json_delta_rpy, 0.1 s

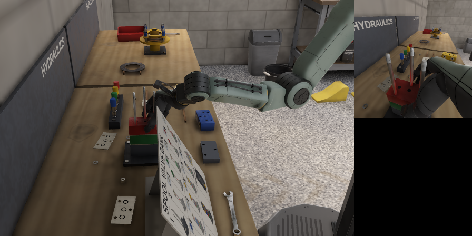R 729 251 140, 53 17 -83, 33 -94 1, 69, tips 20 12 149, 31 100 150, 8 100 150, -14 49 78. Base. Camera 392 1202 733, 21 -84 -50, -97 -24 1

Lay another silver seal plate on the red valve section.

{"arm": {"position": {"x": -6.4, "y": -1.0, "z": 9.2}, "rotation": {"roll": -0.2, "pitch": 0.5, "yaw": 0.0}, "grip": 0.59, "ring": {"ring_x": 0.0, "ring_y": 0.1, "ring_z": 1.1}}}
